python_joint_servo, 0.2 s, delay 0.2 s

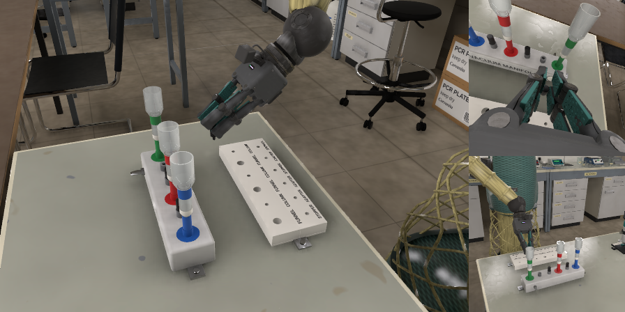R joints 122 15 44 113 42 46 114, 807 50 122, 74 17 -65, 23 -97 1, 12. Torso joints 544. Camera 843 707 497, -9 -82 -57, -99 11 1
arm.servo_j([2.125, 0.266, 0.763, 1.967, 0.725, 0.806, 1.981])
arm.gripper.move(0.012)
torso.move(0.544)

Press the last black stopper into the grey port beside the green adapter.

arm.servo_j([2.076, 0.183, 0.761, 1.752, 0.817, 0.704, 1.882])
arm.gripper.move(0.000)
